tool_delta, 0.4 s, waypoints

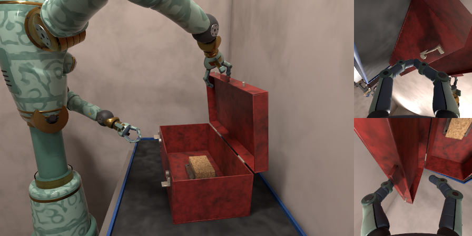R 124 104 697, 33 80 50, -88 45 -14, 45, tips 0 -29 96, 0 27 97. L -145 347 844, 84 35 -42, 53 -72 46, 0, tips 0 4 95, 0 -3 94. Camera 431, 0 30 95, 100 0 0

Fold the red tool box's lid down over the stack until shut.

R496556488511498496498t500502500i500500500 L510497525488498492504t500504502i500495503
